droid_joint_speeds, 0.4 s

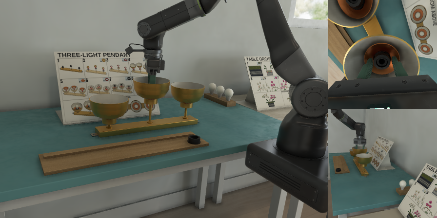R joints -44 40 76 0 64 154, 492 329 156, -1 0 -100, 94 -35 -1, 48. Torso joints 379. Base. Camera -500 824 416, 84 -47 -29, -47 -88 6

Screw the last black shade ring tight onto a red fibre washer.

[0.00, -0.13, -0.08, 0.01, 0.18, -0.03, 0.56, 0.000, 0.000, 0.000, 0.000]
